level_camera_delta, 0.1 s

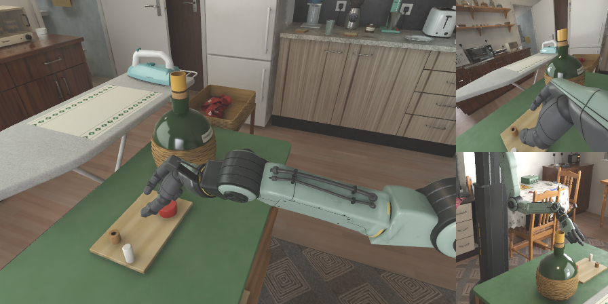R -171 428 442, -71 69 -11, -16 -1 99, 29, tips 19 23 149, 20 89 150, 8 52 90, -14 48 80. Camera 588, 1 56 83, 100 -1 0

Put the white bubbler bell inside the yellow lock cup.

R493541470499494500501i500500500m500500500r500500500
